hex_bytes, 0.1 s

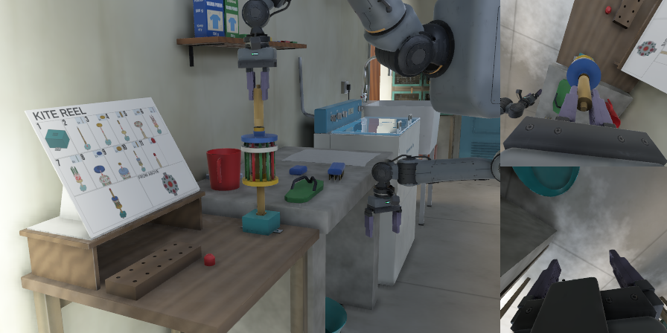R 432 549 1494, 0 100 0, 95 0 31, 94. L 20 71 1256, 0 100 0, -97 0 24, 25. Base. Camera 1147, -1 21 98, 100 3 0

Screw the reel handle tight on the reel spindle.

800800800800800800000800800800805803A95FF0800800800
